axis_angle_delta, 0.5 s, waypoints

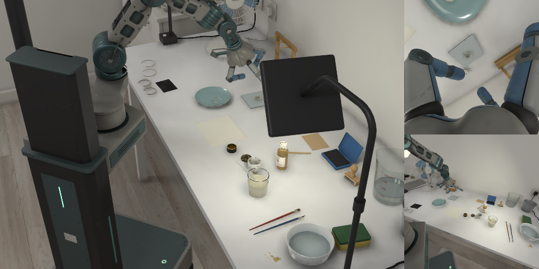R 547 -337 127, 36 -27 -90, 73 -52 45, 40, tips 0 -30 128, 124 0 138, 0 29 127, -124 0 139. Camera -1228 -946 1213, 73 34 -59, 40 -91 -2

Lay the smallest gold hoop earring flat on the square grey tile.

position: -0.2 0.1 0.6; rotation: -0.51 -0.85 -0.09 1.4; thumb: 0.0 0.0 0.0; index: -0.1 0.0 0.1; middle: 0.0 0.0 0.0; ring: 0.0 0.0 0.0
